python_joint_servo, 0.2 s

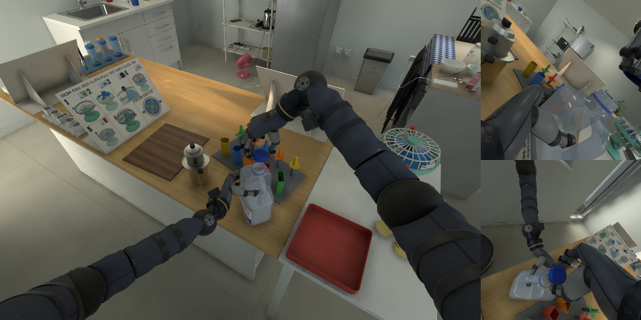R joints 66 4 -47 54 79 -88 -63, 605 23 1157, 0 0 -100, -17 98 0, 33, tips 16 22 125, 24 70 125, 6 70 125, -10 43 56, -22 42 51. L joints 24 22 -54 72 92 16 29, 628 35 1005, 46 -87 -17, -89 -46 1, 78, tips 15 0 124, 21 -93 125, 4 -93 125, -13 -93 122, -27 -92 108. Torso joints 910. Base. Head 8 46. Camera 130 12 1623, 69 10 -72, 14 -99 0
right.servo_j([1.156, 0.075, -0.820, 0.935, 1.373, -1.529, -1.091])
right.gripper.move(0.033)
right.move_thumb(0.016, 0.022, 0.125)
right.move_index(0.024, 0.070, 0.125)
right.move_middle(0.006, 0.070, 0.125)
right.move_ring(-0.010, 0.043, 0.056)
right.move_little(-0.022, 0.042, 0.051)
left.servo_j([0.424, 0.378, -0.934, 1.254, 1.599, 0.274, 0.512])
left.gripper.move(0.078)
left.move_thumb(0.015, 0.000, 0.124)
left.move_index(0.021, -0.093, 0.125)
left.move_middle(0.004, -0.093, 0.125)
left.move_ring(-0.013, -0.093, 0.122)
left.move_little(-0.027, -0.092, 0.108)
torso.move(0.910)
base.move(0.000, 0.000, 0.000)
head.move(0.140, 0.804)

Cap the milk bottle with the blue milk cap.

right.servo_j([1.156, 0.075, -0.820, 0.934, 1.373, -1.529, -1.092])
right.gripper.move(0.019)
right.move_thumb(0.019, 0.051, 0.115)
right.move_index(0.022, 0.054, 0.120)
right.move_middle(0.006, 0.056, 0.120)
right.move_ring(-0.011, 0.042, 0.056)
left.servo_j([0.424, 0.378, -0.934, 1.253, 1.599, 0.273, 0.512])
left.gripper.move(0.066)
left.move_thumb(0.015, -0.001, 0.124)
left.move_index(0.021, -0.081, 0.125)
left.move_middle(0.004, -0.081, 0.125)
left.move_ring(-0.013, -0.081, 0.122)
left.move_little(-0.028, -0.091, 0.109)
head.move(0.142, 0.806)
